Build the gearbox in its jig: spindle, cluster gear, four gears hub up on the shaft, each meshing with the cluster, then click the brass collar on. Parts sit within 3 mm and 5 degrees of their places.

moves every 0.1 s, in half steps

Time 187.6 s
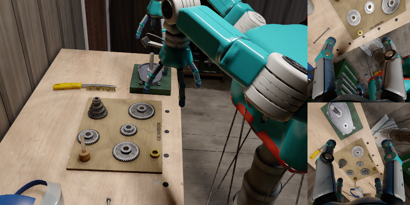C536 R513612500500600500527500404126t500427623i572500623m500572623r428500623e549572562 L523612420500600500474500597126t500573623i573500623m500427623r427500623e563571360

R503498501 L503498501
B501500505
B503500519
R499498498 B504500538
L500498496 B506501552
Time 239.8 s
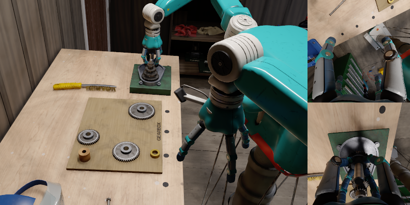C536 R509666548500600500562500421029t500479622i521500622m500521622r479500622e569587580 L541612362500600500472500596126t500573623i573500623m500427623r427500623e591577312

R501530497i468502479r532502479
R501516497i468502479r532502479
R501506497i468502479r532502479
Ri468502479r532502479
Ri467502479r532502479
Ri467502478r532502479
Rt500512494i482501491m500482491r518501491
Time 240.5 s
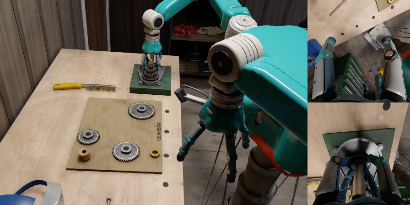C536 R509670548500600500562500421030t500478622i522500623m500522622r479500622e567587580 L541612362500600500472500596126t500573623i573500623m500427623r427500623e591577312

Rt500499500i499500500m500499500r501500500
R501498497t500499500i501500500m500501500r499500500
Rt500498500i502500500m500503500r497500500
R499482498t500498500i502500500m500503500r497500500
R499456498i502500500
R502428499
R503408501t500499500i502500500m500502500r498500500
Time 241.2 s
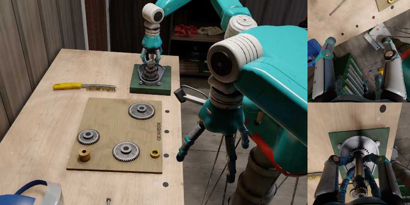C536 R509661547500600500562500421037t500475622i525500623m500525623r475500623e570587580 L541612362500600500472500596126t500573623i573500623m500427623r427500623e591577312

R498402496t500498500i502500500m500502500r498500500
R494404487r498500500
R484424466500500500500
R469454439t500499500i501500500m500501500r498500500
R457480418500498500500
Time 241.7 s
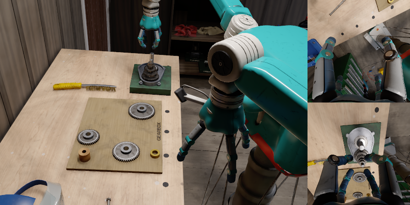C536 R505640540500600500562500421040t500473622i527500623m500527623r473500623e567585579 L541612362500600500472500596126t500573623i573500623m500427623r427500623e591577312

R452494408
R452504408500498500500e413486455
R454510407
R455514409
R455522409498498501500
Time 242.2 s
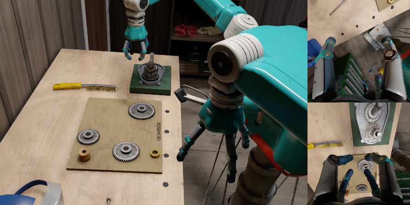C536 R492642514500600500563500422041t500473622i527500623m500527623r472500623e542582566 L541612362500600500472500596126t500573623i573500623m500427623r427500623e591577312

R453522409
R455522409501498502500
R455522409501498502500
R455522409e439508418
R456522410498498501500
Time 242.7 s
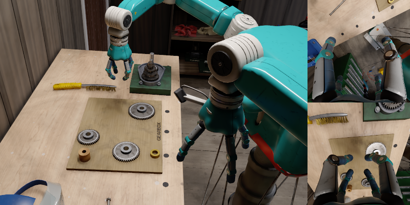C536 R479649488500600500564500424041t500473622i528500623m500527623r472500623e523584545 L541612362500600500472500596126t500573623i573500623m500427623r427500623e591577312

R456522410
R455524409500498500500
R456528410501496502500
R456532412
R457534414
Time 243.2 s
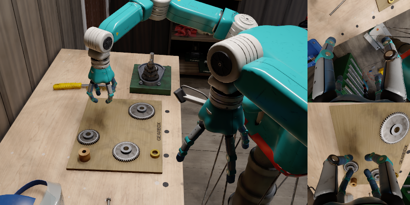C536 R466657463500600500566500425041t500473622i528500623m500527623r472500623e512592518 L541612362500600500472500596126t500573623i573500623m500427623r427500623e591577312

R459538418498498501500
R460542419
R468542436
R482542462501498502500
R492534484
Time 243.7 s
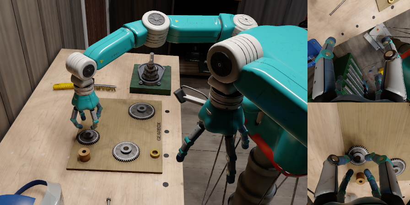C536 R457669444501600500567500426041t500473622i528500623m500527623r472500623e510605492 L541612361500600500472500596126t500573623i573500623m500427623r427500623e591577312

R498520496499500503500
R500508500
R501502502
hold
hold
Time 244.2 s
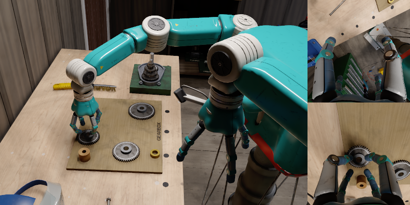C536 R456673444500600500568500426041t500473622i528500623m500527623r472500623e511607491 L541612362500600500472500596126t500573623i573500623m500427623r427500623e591577312

hold
hold
hold
hold
R501496502
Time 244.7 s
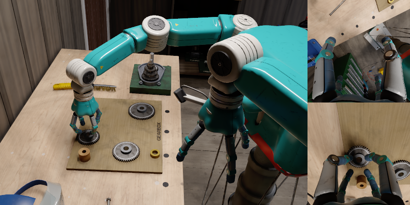C536 R456673444500600500567500426041t500473622i528500623m500527623r472500623e510607491 L541612362500600500472500596126t500573623i573500623m500427623r427500623e591577312

hold
hold
hold
R503510501
R502522499
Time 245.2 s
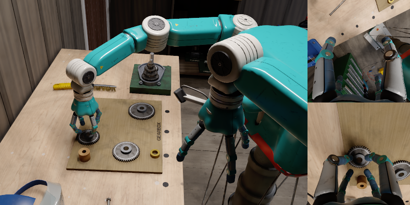C536 R456674444500600500567500426041t500473622i528500623m500527623r472500623e510608491 L541612362500600500472500596126t500573623i573500623m500427623r427500623e591577312

R502526499
R502522499
R502514499
R503506501
hold
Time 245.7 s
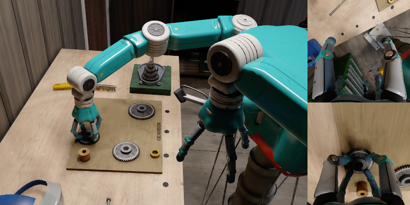C536 R456679444500600500568500426041t500473622i528500623m500527623r472500623e511611490 L541612362500600500472500596126t500573623i573500623m500427623r427500623e591577312

hold
hold
R502500499t500503500i496500500m500496500r504500500
R504504500
Ri496500500
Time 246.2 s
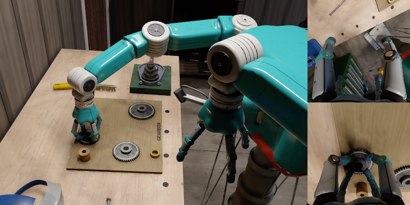C536 R457680443500600500567500426037t500475622i525500623m500525623r474500623e511611490 L541612362500600500472500596126t500573623i573500623m500427623r427500623e591577312

Rt500503501i496500501m500496501r504500501
R500500500t500503501i496500501m500496501r504500501
Rt500504500i496500500m500496500r504500500
Rt500505498i492500497m500492497r508500497
Rt500515492i478500488m500478488r522500488
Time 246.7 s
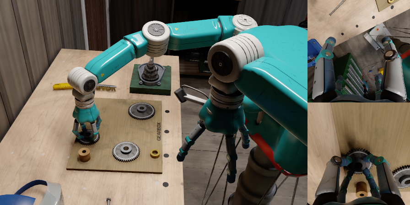C536 R457680443500600500567500426032t500477623i522500624m500523624r477500624e511611490 L541612362500600500472500596126t500573623i573500623m500427623r427500623e591577312

R501498502t500523487i468500479m500467479r532500479
R502490504t500521488i470500481m500470481r530500482
R509470514
R515450526t500521488i470500481m500470481r530500482
R527438549i469500480m500469480r531500481
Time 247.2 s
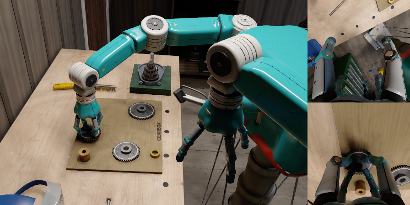C536 R458675447500600500567500426029t500479622i521500622m500521622r479500622e510607496 L541612362500600500472500596126t500573623i573500623m500427623r427500623e591577312

R537438569
R542442580
R543446582
R545450581499498498500
R546454584
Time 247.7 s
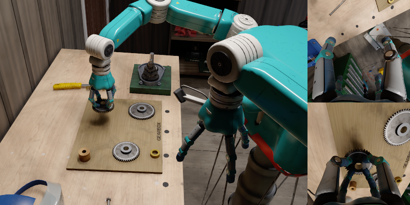C536 R469661467499600499568500427029t500479622i521500622m500521622r479500622e512593524 L541612362500600500472500596126t500573623i573500623m500427623r427500623e591577312

R546462589e537464589
R547468591502498499500
R549470590
R546470589
R546472589
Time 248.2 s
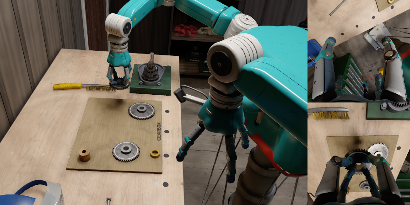C536 R481653492499600500569500427029t500479622i521500622m500521622r479500622e525586548 L541612362500600500472500596126t500573623i573500623m500427623r427500623e591577312

R547472591
R549472590500498500500
R549474590
R547476591
R547478591499498498500
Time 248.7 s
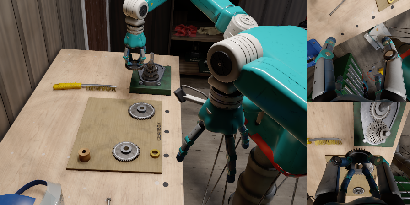C536 R494647517499600500569501428029t500479622i521500622m500521622r479500622e545584568 L541612362500600500472500596126t500573623i573500623m500427623r427500623e591577312

R547484591
R547490591
R548492588
R545496583
R535502565
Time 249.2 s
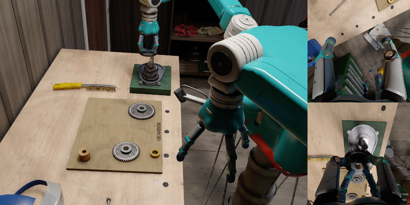C536 R506645542500600499570500429029t500479622i521500622m500521622r479500622e568586579 L541612362500600500472500596126t500573623i573500623m500427623r427500623e591577312

R524504546
R511504524
R503504507
R502502499
R502500499
